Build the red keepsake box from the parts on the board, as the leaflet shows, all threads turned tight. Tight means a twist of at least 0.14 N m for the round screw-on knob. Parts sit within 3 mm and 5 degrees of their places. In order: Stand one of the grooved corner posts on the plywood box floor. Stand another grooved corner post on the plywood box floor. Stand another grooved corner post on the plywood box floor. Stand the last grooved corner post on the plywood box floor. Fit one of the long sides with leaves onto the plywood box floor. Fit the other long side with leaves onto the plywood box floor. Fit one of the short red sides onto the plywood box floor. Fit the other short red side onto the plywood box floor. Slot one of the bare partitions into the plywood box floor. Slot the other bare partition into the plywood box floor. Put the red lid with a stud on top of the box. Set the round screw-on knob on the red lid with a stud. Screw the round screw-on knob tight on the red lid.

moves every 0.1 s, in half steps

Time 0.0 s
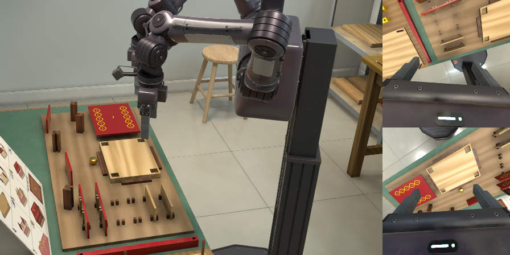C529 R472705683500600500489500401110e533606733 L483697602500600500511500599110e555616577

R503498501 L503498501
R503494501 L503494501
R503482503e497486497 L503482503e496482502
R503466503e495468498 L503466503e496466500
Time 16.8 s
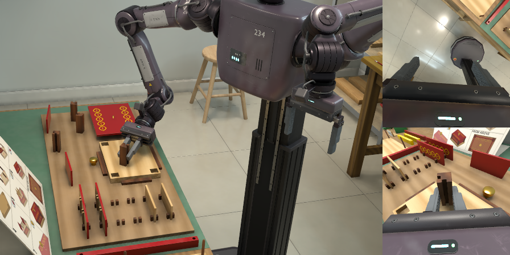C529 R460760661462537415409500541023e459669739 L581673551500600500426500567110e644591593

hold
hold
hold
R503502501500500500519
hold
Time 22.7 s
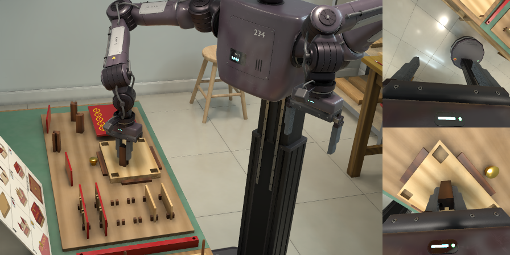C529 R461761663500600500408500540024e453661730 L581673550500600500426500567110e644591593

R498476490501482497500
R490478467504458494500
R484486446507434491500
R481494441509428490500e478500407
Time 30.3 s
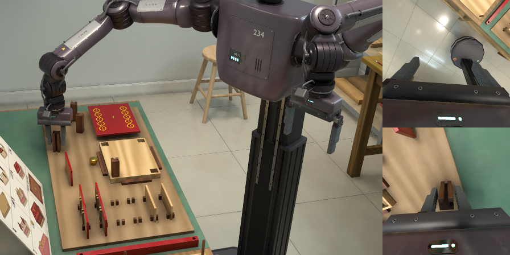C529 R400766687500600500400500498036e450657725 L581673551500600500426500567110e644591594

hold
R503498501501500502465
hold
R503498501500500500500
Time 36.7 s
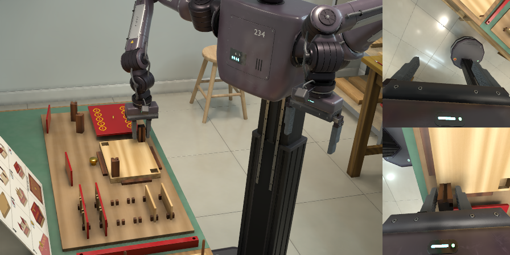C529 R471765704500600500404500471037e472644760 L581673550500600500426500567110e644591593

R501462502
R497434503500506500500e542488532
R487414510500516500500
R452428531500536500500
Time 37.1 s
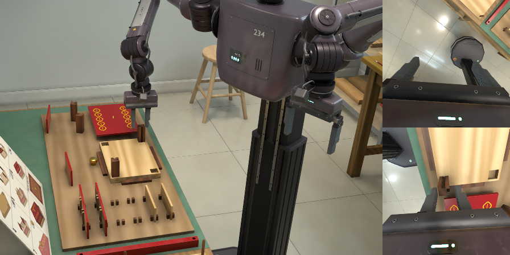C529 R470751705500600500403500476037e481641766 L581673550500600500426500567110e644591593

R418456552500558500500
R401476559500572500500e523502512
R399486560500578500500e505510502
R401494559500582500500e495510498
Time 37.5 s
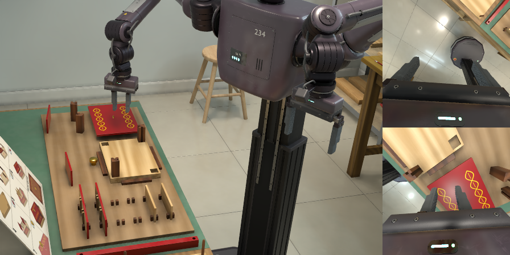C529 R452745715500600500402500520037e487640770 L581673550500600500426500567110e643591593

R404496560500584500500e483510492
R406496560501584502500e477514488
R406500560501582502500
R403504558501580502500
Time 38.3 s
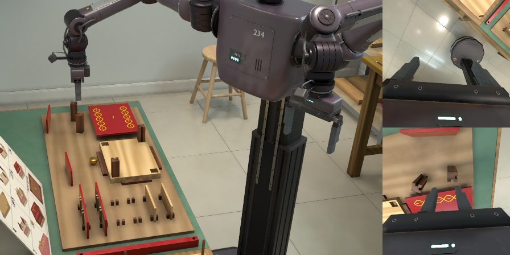C529 R410747741501600499481501598037e472645760 L581673551500600500426500567110e644592593

R478518516501518502500
R492512508501508502500
R502506504501502502500
hold
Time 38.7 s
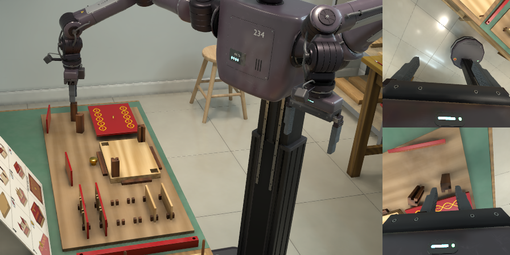C529 R404751744500600500495500600037e469646757 L581673551500600500426500567110e644592593

hold
hold
hold
hold
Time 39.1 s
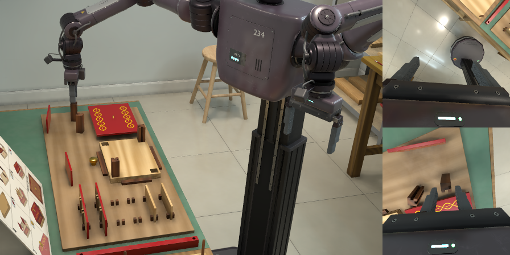C529 R405751744500600500494500600037e469646757 L581673551500600500426500567110e644592593

R504496498
hold
hold
hold
R503506501
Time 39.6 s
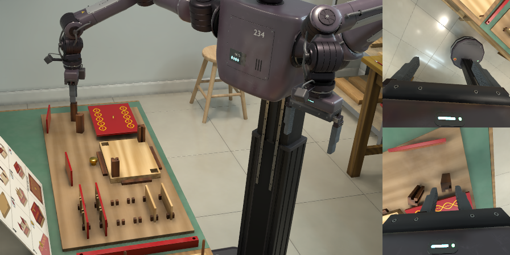C529 R405751744500600500494500600037e469646757 L581673551500600500426500567110e644592593

R503518501500498500500
R502534499500496500500
R502546499
R503548501
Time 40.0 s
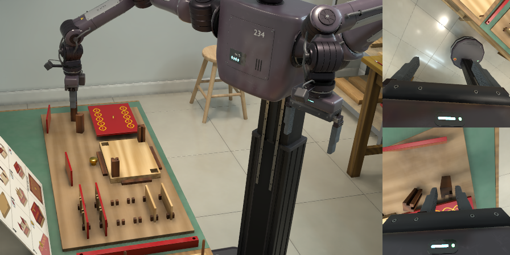C529 R405757744500600500493500600037e466648754 L581673551500600500426500567110e644592593

R503542503
R503528501
R502516499
hold
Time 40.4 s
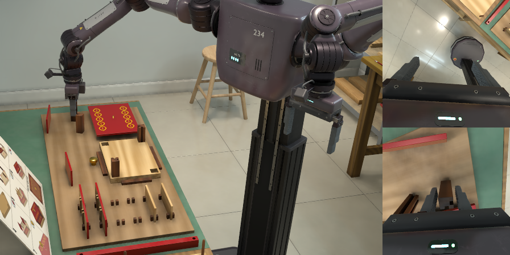C529 R404765744500600500492500600037e464649751 L581673551500600500426500567110e644592593

hold
R502498499500500500464
hold
hold
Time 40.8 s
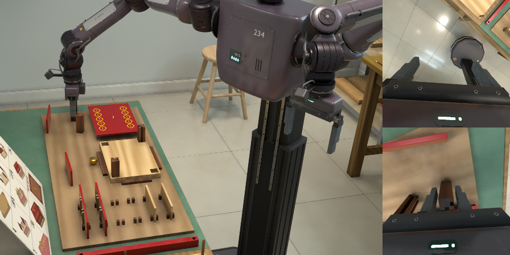C529 R404766744500600500493500600037e463650751 L581673551500600500426500567110e644592593

hold
hold
hold
hold
hold
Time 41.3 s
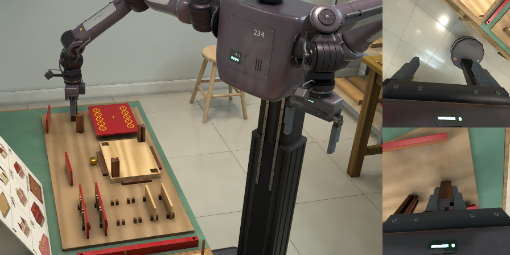C529 R404766744500600500492500600024e463649751 L581673551500600500426500567110e644592593

R503482501
R504462500
R507432495500508500500
R513410486502518499500
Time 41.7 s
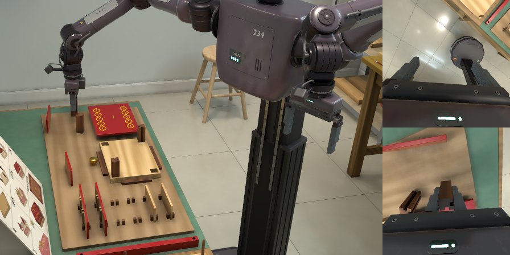C529 R405758743500600500495500600024e467647755 L581673551500600500426500567110e644592593

R538420456503536497500e533494532 Le497498497
R559444425502554495500
R568468408502564495500
R572486404503570492500
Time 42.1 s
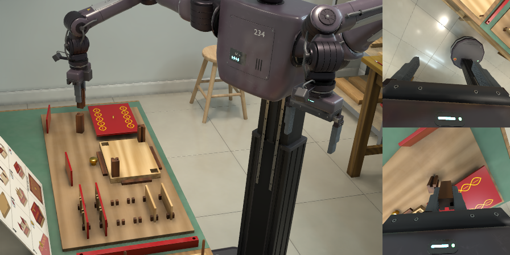C529 R415745729503600501532498595024e473646761 L581673551500600500426500567110e644591593

R573496402503574492500
R572502402501576493500
R572514404499574492500
R570526409497570493500
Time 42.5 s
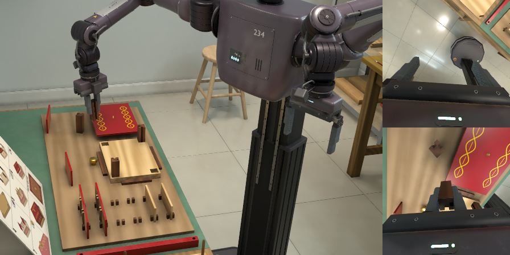C529 R429745710508600500573494568024e470647758 L581673550500600500426500567110e644591593

R558540426498558494500
R540550446498544496500
R521548472499528498500
R507534491497516499500
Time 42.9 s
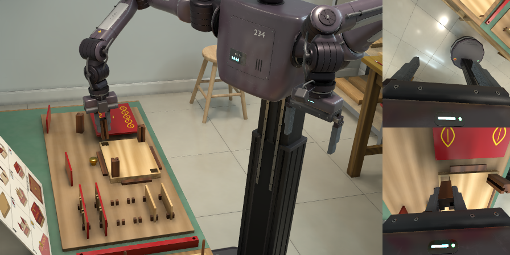C529 R440756695511599495594491533024e464648752 L581673550500600500426500567110e644591593

R502518499497508499500
R503508503500504500500
hold
hold
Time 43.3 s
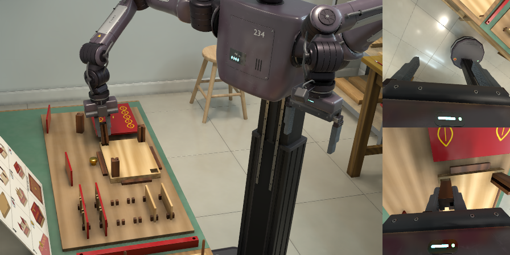C529 R440759695511599494595491529024e464648751 L581673551500600500426500567110e644591593

hold
R502502499
R503506501
R503508503
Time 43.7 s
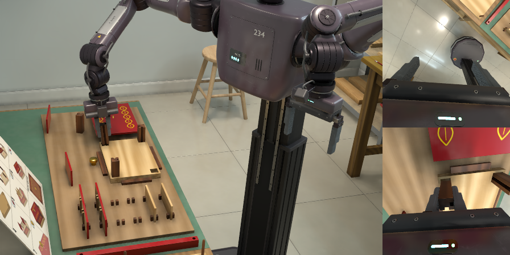C529 R440760695511599494595491529024e464648751 L581673550500600500426500567110e644591593

R503506503
R501504502
R496500502
R496500502
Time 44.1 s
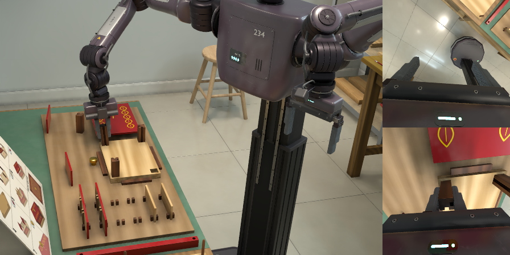C529 R440761695511599494595491529024e463649751 L581673551500600500426500567110e644591593

R499500503
R500502500501500506500
R502504499505500511500
R506508498506500515500
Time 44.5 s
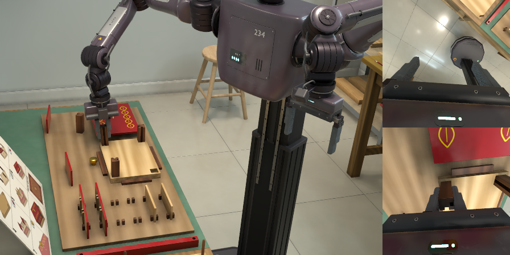C529 R440762695507600496595494529024e463649751 L581673550500600500426500567110e644591593

R506510498506500515500
R506510499504500509500
R504510500
R504506500500500500500
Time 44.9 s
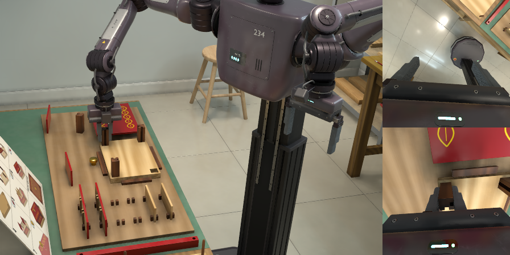C529 R440764695500600499596500529024e463649750 L581673550500600500426500567110e644591593

hold
hold
R503500501500500500512
hold
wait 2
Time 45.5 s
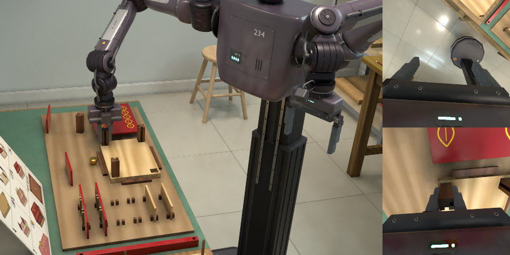C529 R440765695500600500596500529029e462649750 L581673550500600500426500567110e644591593

hold
R502498499
hold
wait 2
R501484502
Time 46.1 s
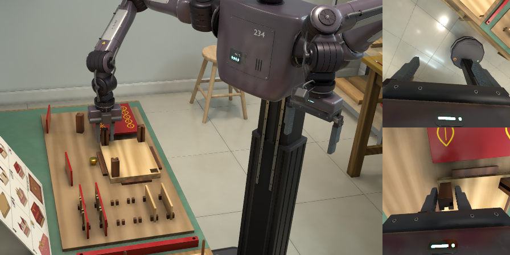C529 R440765694500600500596500529036e462649749 L581673550500600500426500567110e644591593

R501466502
R500438504500502500500
R492420512500506500500
R464436539500520500500e529498531 Le496500495
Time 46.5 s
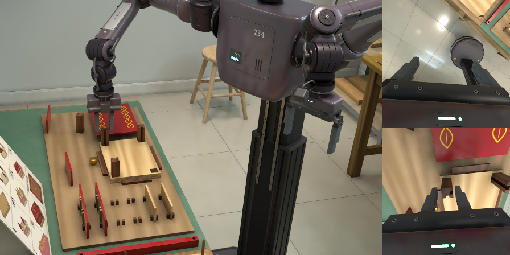C529 R440755695500600499596500528036e467647755 L581673550500600500426500567110e644591593

R437466568500534500500
R424486582500544500500
R422498583502546499500
R431502573502538499500
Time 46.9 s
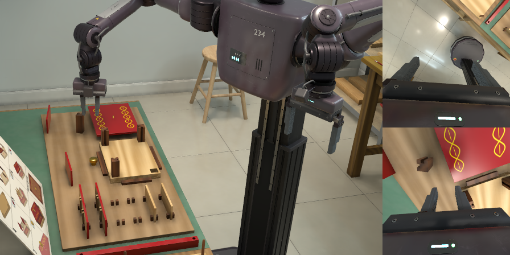C529 R426748710500600499600500501036e471647759 L581673551500600500426500567110e644592593

R445506560500530500500
R465510541501520502500
R482510523501510502500
R493508509
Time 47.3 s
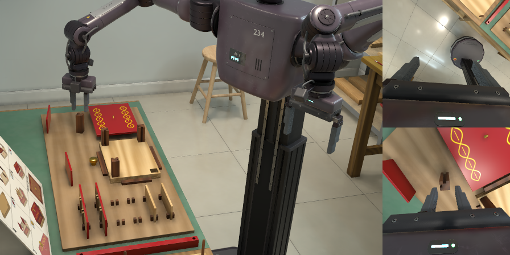C529 R414750722500600500598500480036e470647758 L581673551500600500426500567110e644592593

R499504503500502500500
hold
hold
hold
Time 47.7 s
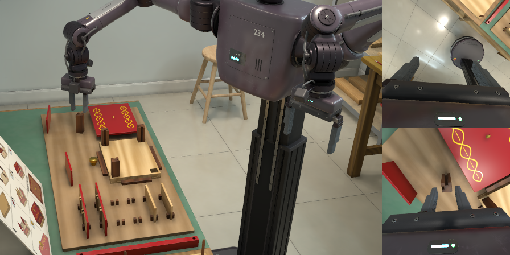C529 R414751722500600500598500479036e469647757 L581673551500600500426500567110e644592593

R504506500501498502500
R504516500
R504532500500498500500
R503546501
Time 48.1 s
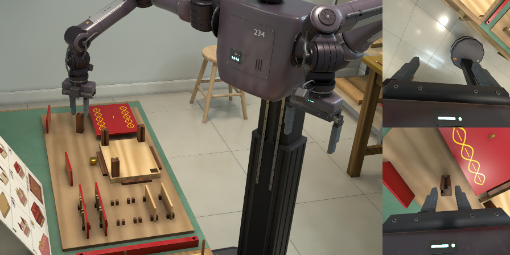C529 R414755722500600500598500481036e468647756 L581673551500600500426500567110e644592593

R501548502
R503542501
R503528501
R503516501
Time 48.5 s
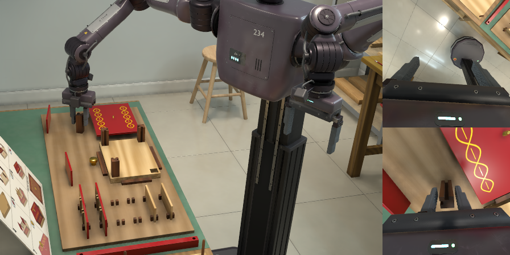C529 R414765722500600500598500481036e464649752 L581673551500600500426500567110e644592593

hold
hold
R503498501500500500465
R502498499
hold
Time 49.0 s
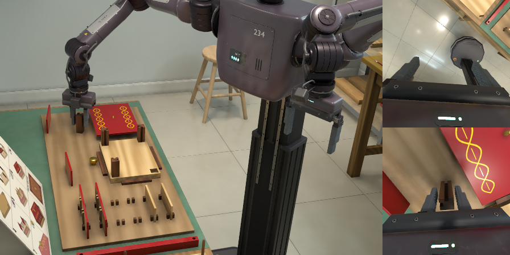C529 R414766722500600500598500481036e464649751 L581673551500600500426500567110e644592593

hold
hold
hold
hold
hold
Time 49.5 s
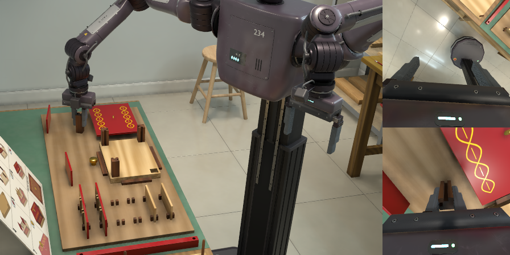C529 R414766722500600500598500481024e464649751 L581673551500600500426500567110e644592593

R504482500501498502500
R506464498
R517438489501496502500
R531420476501492502500e530496531
